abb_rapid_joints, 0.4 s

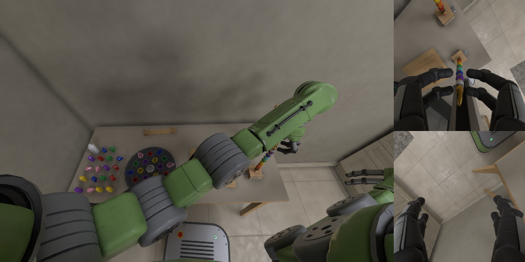R joints 63 4 81 23 128 137 6, 300 -634 219, 0 0 -100, 51 86 0, 126, tips 18 -74 147, 18 74 147, -18 74 147, -18 -74 147. L joints -54 50 40 13 47 -130 157, 439 -291 277, 0 0 -100, -56 -83 0, 21, tips 18 19 130, 18 -18 131, -18 -18 130, -18 19 130. Torso joints 775. Base. Camera 106 0 812, 58 4 -81, 6 -100 0
T_ROB_R: MoveAbsJ [63.3,4.3,80.8,22.6,128.1,137.1,5.8], vmax, fine, tool0;
T_ROB_R: g_MoveTo 126.1;
T_ROB_R: Set_thumb [18.4,-73.8,146.7];
T_ROB_R: Set_index [18.4,73.7,146.7];
T_ROB_R: Set_middle [-18.4,73.7,146.7];
T_ROB_R: Set_ring [-18.4,-73.7,146.7];
T_ROB_L: MoveAbsJ [-53.7,50.3,40.4,13.1,47.2,-130.2,156.8], vmax, fine, tool0;
T_ROB_L: g_MoveTo 21.1;
T_ROB_L: Set_thumb [18.4,18.7,130.4];
T_ROB_L: Set_index [18.4,-18.4,130.7];
T_ROB_L: Set_middle [-18.4,-18.4,130.5];
T_ROB_L: Set_ring [-18.4,18.6,130.2];
Set_torso [775.5];
Set_base [0.0,0.0,0.0];

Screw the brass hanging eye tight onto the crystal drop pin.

T_ROB_L: MoveAbsJ [-53.7,50.5,39.9,13.2,47.0,-130.0,156.5], vmax, fine, tool0;
T_ROB_L: g_MoveTo 11.6;
T_ROB_L: Set_thumb [18.4,13.7,130.4];
T_ROB_L: Set_index [18.4,-13.2,130.7];
T_ROB_L: Set_middle [-18.4,-13.4,130.5];
T_ROB_L: Set_ring [-18.4,14.6,130.2];
Set_base [-0.1,0.0,0.0];
